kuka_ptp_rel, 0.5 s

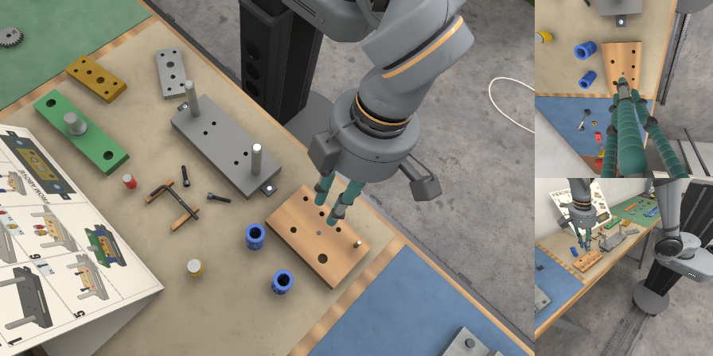R joints 26 39 14 101 -17 62 59, 364 -423 1007, 9 -18 -98, -62 76 -19, 28. Torso joints 718. Base. Camera 408 -648 1564, -24 31 -92, 71 70 5

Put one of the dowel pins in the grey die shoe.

PTP_REL {A1 0.74, A2 -9.58, A3 16.40, A4 -16.99, A5 -4.95, A6 13.38, A7 4.75}
